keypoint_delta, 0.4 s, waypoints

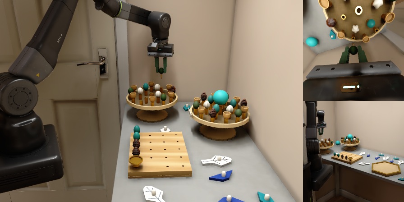R 42 364 1245, 3 99 14, -97 0 23, 24. Base. Camera 559, 0 39 92, 100 1 0

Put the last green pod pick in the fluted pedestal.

R500545500496499500504499498 B500500500
